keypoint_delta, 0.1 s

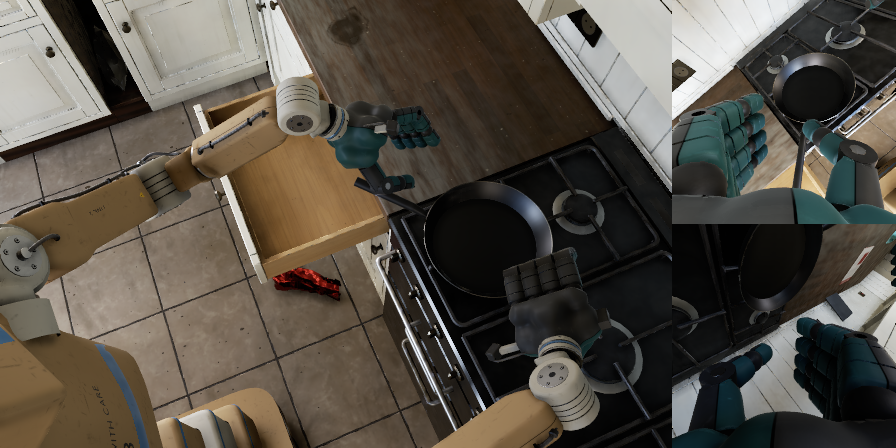R 336 985 352, 22 54 81, -50 -65 57, 33, tips 0 -31 180, 43 28 183, 14 28 183, -14 28 183, -43 28 183. L 102 984 597, 73 68 2, -24 28 -93, 55, tips 0 42 180, 43 -39 183, 14 -39 183, -14 -39 183, -43 -39 183. Camera 2164, -3 90 43, 100 4 0

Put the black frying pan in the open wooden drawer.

R501518500502504498497498503t500500500i500500500m500500500r500500500l500500500 L500518500498502496500499505t500500500i500500500m500500500r500500500l500500500
